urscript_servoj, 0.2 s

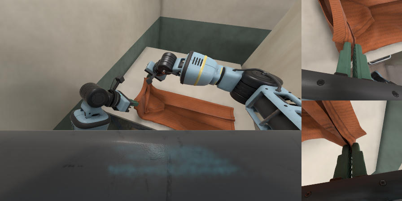R joints 85 20 -86 84 -124 53 92, 587 8 281, 50 39 -77, 20 82 54, 4. L joints 22 6 -16 130 35 -104 -8, 384 79 283, 35 -54 -76, -73 -67 14, 5. Torso joints 511. Base. Head 0 54. Camera 94 0 714, 58 0 -81, 0 -100 0
servoj([1.4813, 0.3433, -1.5077, 1.4672, -2.1618, 0.9257, 1.6130]) # right
rq_move(247) # right
servoj([0.3802, 0.0986, -0.2733, 2.2773, 0.6027, -1.8155, -0.1442]) # left
rq_move(243) # left
set_torso([0.511])
set_base([0.000, 0.000, 0.0000])
set_head([-0.0006, 0.9501])

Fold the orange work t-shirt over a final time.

servoj([1.4874, 0.2609, -1.5008, 1.3420, -2.1083, 0.8989, 1.5200]) # right
rq_move(253) # right
servoj([0.3913, 0.1160, -0.2326, 2.2575, 0.6172, -1.8071, -0.1472]) # left
rq_move(238) # left
set_base([-0.014, -0.001, -0.0308])
set_head([0.0009, 0.9495])
